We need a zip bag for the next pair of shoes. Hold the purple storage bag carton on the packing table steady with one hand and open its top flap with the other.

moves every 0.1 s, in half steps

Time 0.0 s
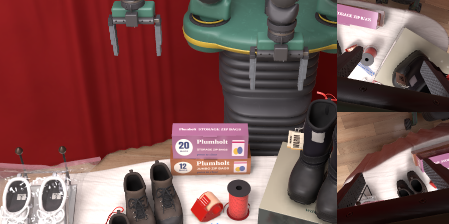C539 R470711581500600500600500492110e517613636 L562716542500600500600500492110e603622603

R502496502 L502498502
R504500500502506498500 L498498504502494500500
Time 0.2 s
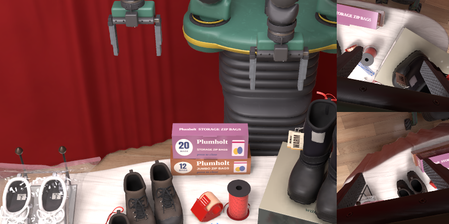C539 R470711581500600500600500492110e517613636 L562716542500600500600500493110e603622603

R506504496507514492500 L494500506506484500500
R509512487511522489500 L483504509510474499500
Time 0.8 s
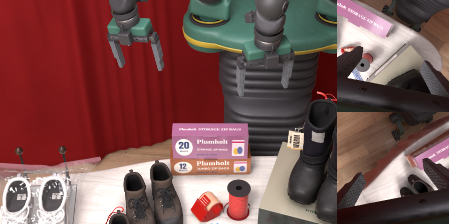C539 R472718575514598511593490466110e510617621 L554719544499599513597498522110e597627597

R516532477511532485468 L463514517514464501500e488524469
R516532477511530485500 L465514515514464501500e486526473
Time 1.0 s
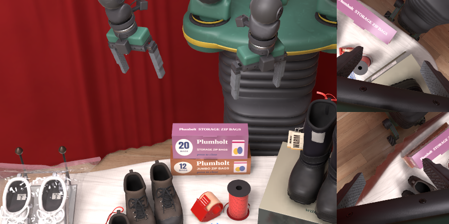C539 R474723572523596514586486452102e506619615 L548721546497598519592495538110e595629594

R516534477513530483500 L465516515514466501500e484526473
R516536477513532483500 L463518513514466499500e484526475
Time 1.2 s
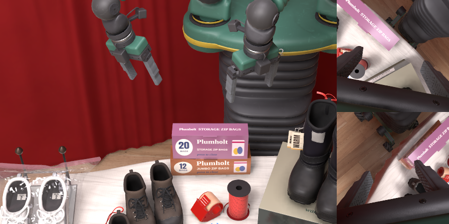C539 R475727569531594516579484441078e503623609 L544723548495597523587493549110e594632592

R516536477511532485500 L463518513514464499500
R516536479511530485500 L465520513514464501500
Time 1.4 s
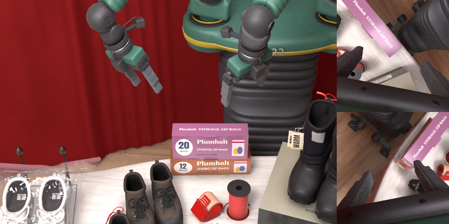C539 R476730567536592516573483434078e500627604 L541725549493596527581490557110e592634589

R517536483513530485500 L467520514514464501500
R517536483513532485500 L467522514514464501500
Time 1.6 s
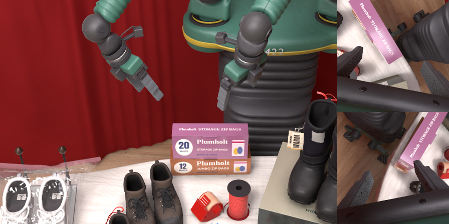C539 R478735564545588516562483423078e496631599 L536728550488594532571486569110e590637587

R517538483513532485500 L465522513516464501500
R515538485511532485500 L467524512516464501500
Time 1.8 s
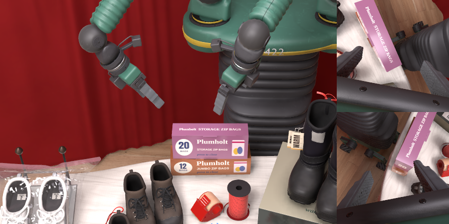C539 R480740562552584515551484416078e493636596 L532731551483592535561481577110e589639586

R515538487511532485500 L467524512514466499500e495526480
R515538489513530485500 L469526512514466499500e495524482
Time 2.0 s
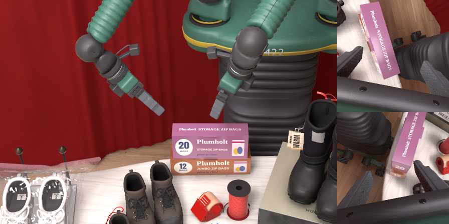C539 R481744561558580513540485410078e490640593 L529734552480590538550477583110e588642584

R517540491513530485500 L471526512514464501500
R517540491513532485500 L471528510514464501500
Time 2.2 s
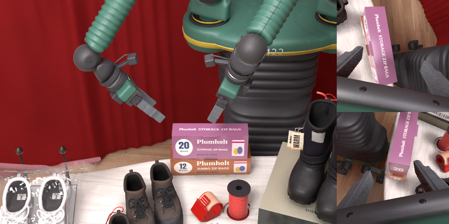C539 R483749559564576510529488405078e487645591 L525737553474588539539472588110e588644582

R515540491513532485500 L473528510514464501500
R515540493513532485500 L473530508514464499500
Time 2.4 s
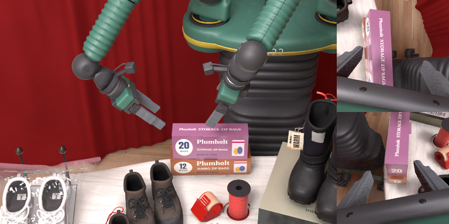C539 R484753558569572506517492402078e484649589 L522741554469586540527467591110e587645581

R514540497511532485500 L475530508514464499500
R512532497511528487500 L479524507514468501500
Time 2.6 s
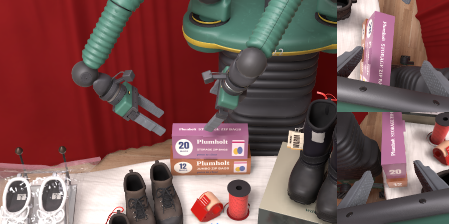C539 R485757558573569502508495400078e481654589 L520744554466585541518463591110e586647580

R508520499511526489500 L488516505512472501500
R506508498507518492500 L494506504506480500500
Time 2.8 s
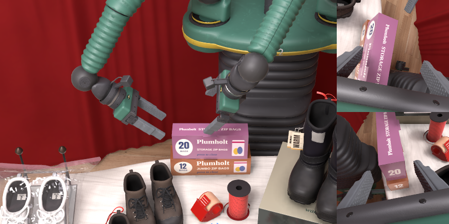C539 R486760557576565497497500400078e478657588 L518746555461582541506458591110e586648579

L500500502502490500500
R504496502
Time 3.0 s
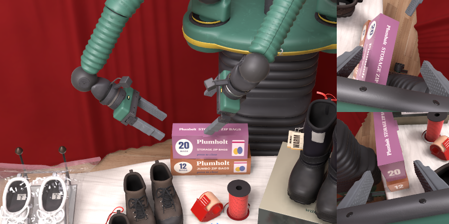C539 R486760557577564496495500400078e478658589 L518746555460582540504458591110e587648580

hold
hold
hold
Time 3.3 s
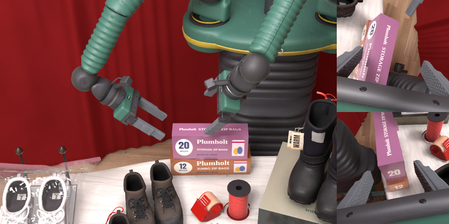C539 R486760557577564496495500400078e478657589 L518746555460582540504458591110e587648579

hold
R504494504 L504494504
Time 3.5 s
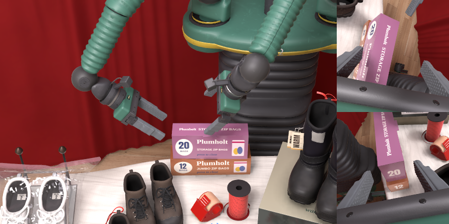C539 R486760557577564496495500400078e478657589 L518746555460582540504458591110e587648579

L504494506
hold
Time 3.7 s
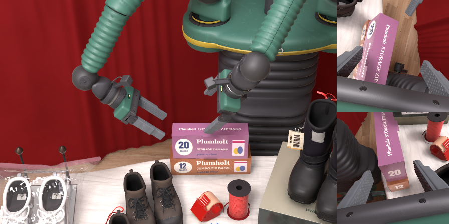C539 R486760558576564496495500400078e478657589 L518746555460582540504458591110e587647580

R504496502
hold
hold
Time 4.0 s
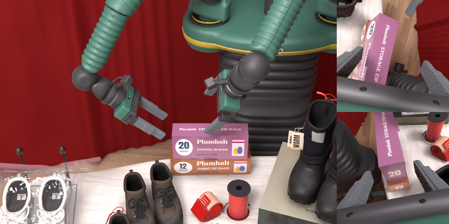C539 R486760557577564496496500400078e478657589 L518746555460582540504458591110e587647580

R512506503 L504500500
R524518504 L504506500502500500500
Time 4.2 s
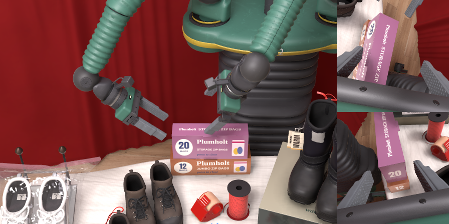C539 R487760558576564496496500400078e478657589 L518746555460582540504458591110e587647580

R542536501 L504516498504500500500
R558552498500502500497 L504524498504500500500
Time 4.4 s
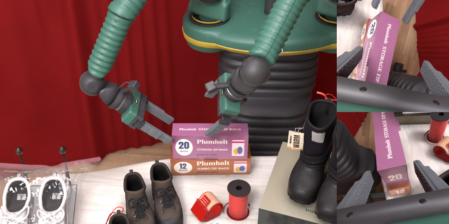C539 R492766558577564496495500400077e479658587 L518749555460582542504456590110e587649578

R566562499 L504528500504500500500
R564560499500500502497 L504528504504500500500
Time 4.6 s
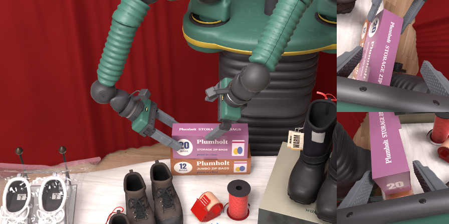C539 R499773557577564496495500400072e479661585 L518752555460581543504455589110e586652577

R548544500500500502500 L504528506506500500500
R532526500500500502497 L503528508506500500500
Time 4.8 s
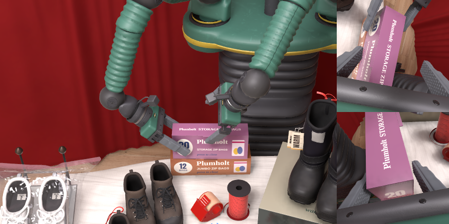C539 R504777557577564496495500400069e480664583 L519755555460580545504453588110e586655575

R516510501 L503526514504500500500
R506500502500502500497 L503522518504500500500
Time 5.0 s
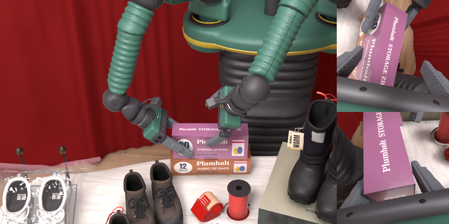C539 R505778557576564496495500400066e481664583 L519758557460579546504451587110e585657574

L503512516
R500496502500500500497 L503506512502500500500
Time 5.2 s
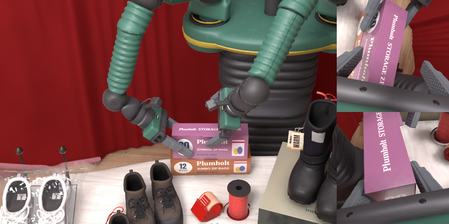C539 R505778557577564496494500400063e481664583 L519760558460579547504450587110e585658574

L503500508
R502496502500500500497
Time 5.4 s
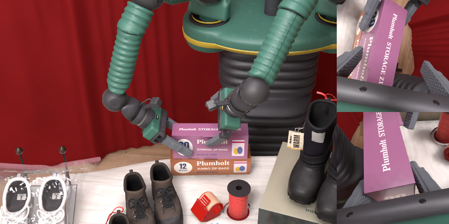C539 R505778557577564496495500400060e481664583 L519760559460578548504450586110e585658574

hold
R502496502500500500497
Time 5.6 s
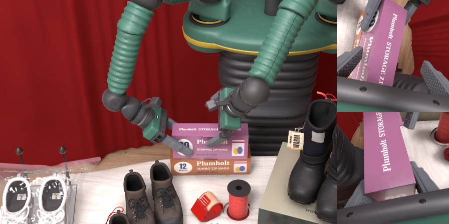C539 R505778557577564496495500400057e481664583 L519760558460578548504450586110e585658574

hold
R502498502500500502497
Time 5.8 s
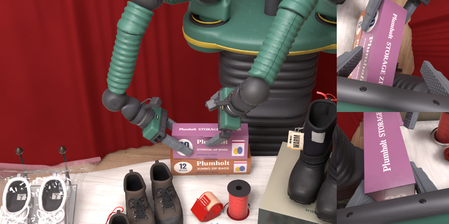C539 R505778557577564496495500400055e481664583 L519760559460578548504450586110e585658574

hold
R502498500500500500497
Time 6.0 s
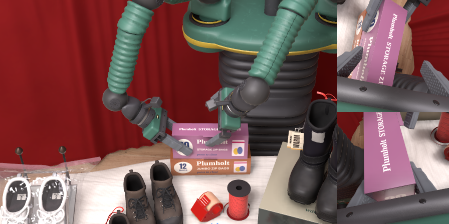C539 R505778557576565496495500400055e481664583 L519760558460578548504450586110e585658574

L502496504
L501496510
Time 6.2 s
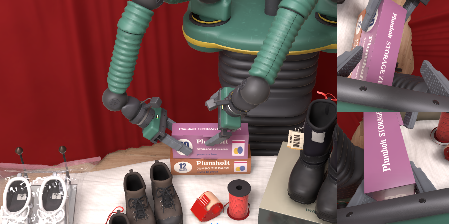C539 R505778557576564496495501400055e481664583 L519760559460578547504450586110e585658574

L503494514
L503490512
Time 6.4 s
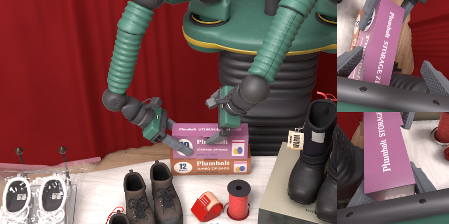C539 R505778557576564496495501400055e481664583 L519760560460578548504450586110e585657575

L501484508
L500478504
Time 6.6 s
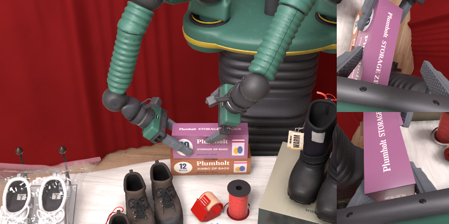C539 R505778557577564497495500400055e481664583 L519758561460579547504450587110e585655575

L502474504
R502498502 L504472504
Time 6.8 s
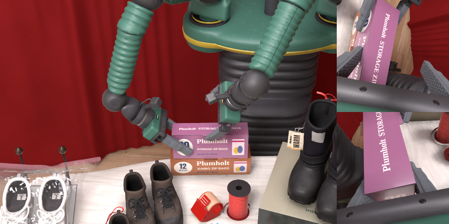C539 R505778557577564497495500400055e481664583 L519756561460579547504450587110e586654576

L504470506
L503470512
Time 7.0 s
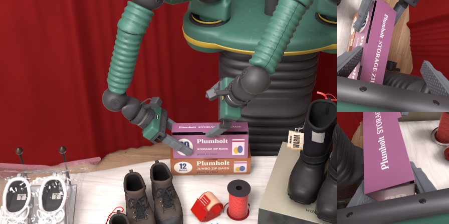C539 R505778557577564496495500400055e481664583 L519753561460579547504450587110e586652577

L503468518
L502466524
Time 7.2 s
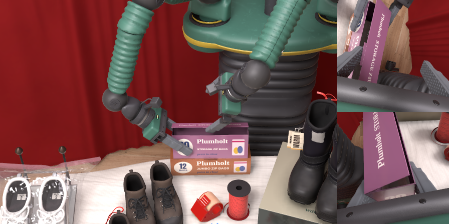C539 R505778557576564496495500400055e481664583 L519750563460579547504450587110e587649578

L502464530
L503466536
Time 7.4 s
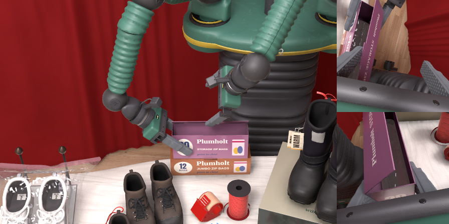C539 R505778557576564496495501400055e481664583 L519746566460579547504450587110e588646580

L505472542
L504480548500502500500
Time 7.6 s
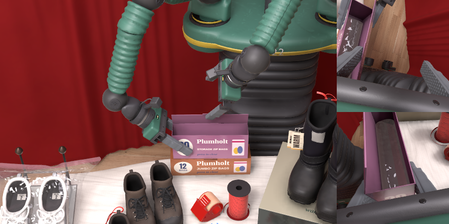C539 R505778557576564496495501400055e481664583 L519744571460579547504450587110e589642583

L504490550
L504500548
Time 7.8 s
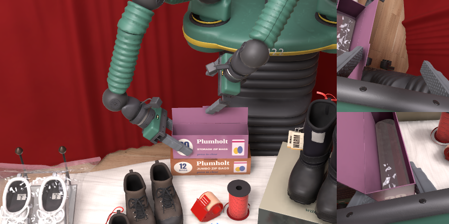C539 R505778557576564496495500400055e481664583 L520743576460579547505450587110e589639586

L505506542
L504508532
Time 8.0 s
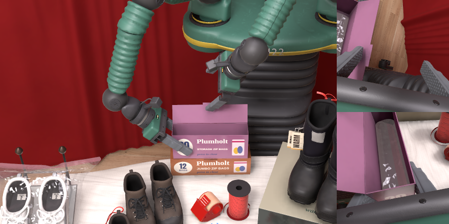C539 R505778557576564496495500400055e481664583 L520744580460579547505450587110e590638587

L505508520e504502496
hold
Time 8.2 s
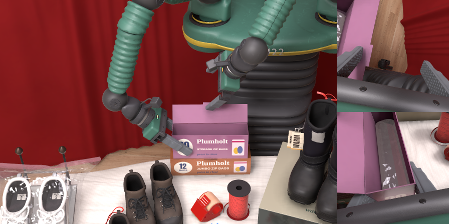C539 R505778557576564496495500400055e481664583 L520745582460579548505450587110e590638587

hold
hold
hold
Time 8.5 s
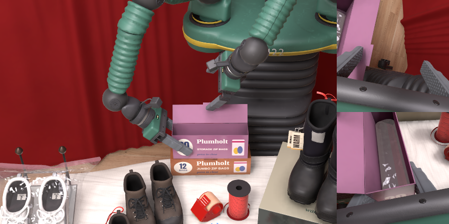C539 R505778557576564496495501400055e481664583 L520745582460579548505450586110e590638587

R502496502500500500525 L502490500
L502478498
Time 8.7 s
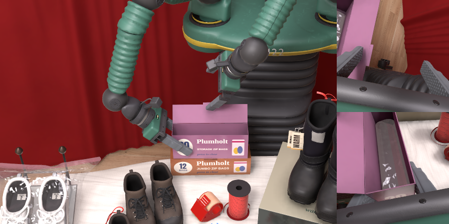C539 R505778557576564496495501400060e481664583 L520745582460578548505450586110e590637587

L505462492
R500494502 L509448489
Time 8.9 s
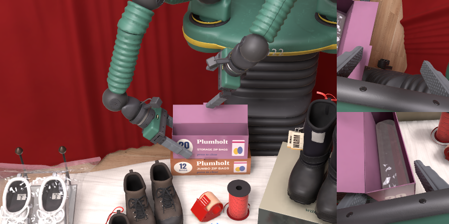C539 R505778557576564496495501400080e481664583 L520742581460579548505450586110e591636588

R488484501 L513442489
R470468502 L517440491
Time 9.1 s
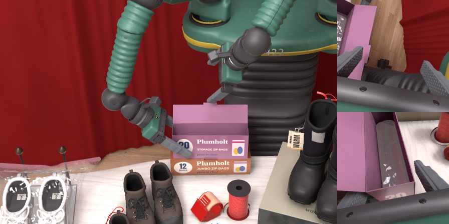C539 R504778557576564497495501400080e481664583 L521737579460579547505450587110e593633590

R448446504 L521442491
R431428507498500500530 L523442492
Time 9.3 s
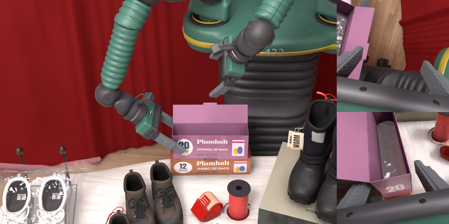C539 R498772557576565496495501400080e480661585 L523730578460579547505450587110e595631592

R425418507 L525442494
R427416507 L526446496
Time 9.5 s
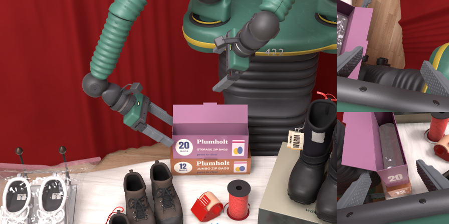C539 R490764558576565496494500400094e478658588 L526724577460579547505450587110e598628594

R437424505e493484516 L522460498
R450436504 L516476497
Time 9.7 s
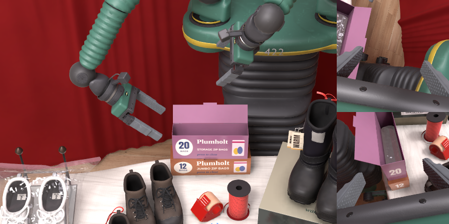C539 R483756558576565496494500400110e477655590 L528719577460579547505450587110e599626596

R474462502 L508488499
R492484501
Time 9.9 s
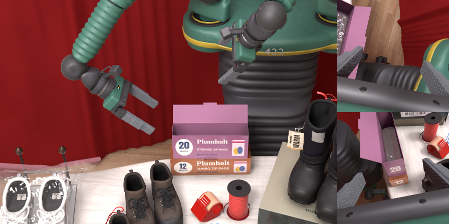C539 R479752558576565496494500400110e477654591 L529718576460579547505450587110e600626596

hold
hold
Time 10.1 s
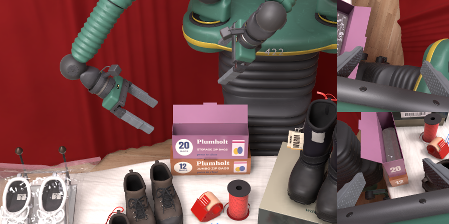C539 R479751558576564496495500400110e477654591 L529718576460579548505450586110e600626596

hold
hold
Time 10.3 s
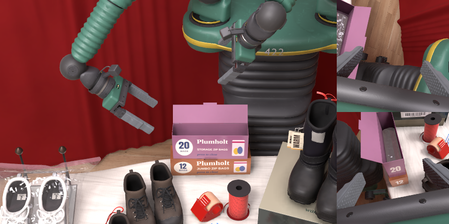C539 R479751558576564496495500400110e477654591 L529718576460579548505450586110e600626596

hold
hold
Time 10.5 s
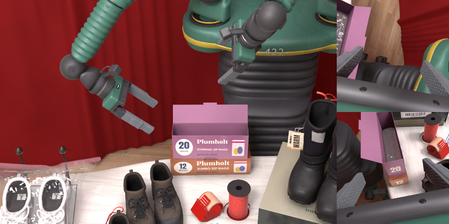C539 R479751558577564496495500400110e477654591 L529718576460578548505450586110e600626596

hold
hold
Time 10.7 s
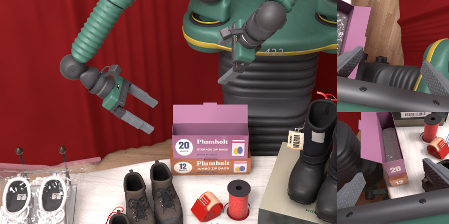C539 R479751558577564496495500400110e477654591 L529718576460578548505450586110e600626596

done
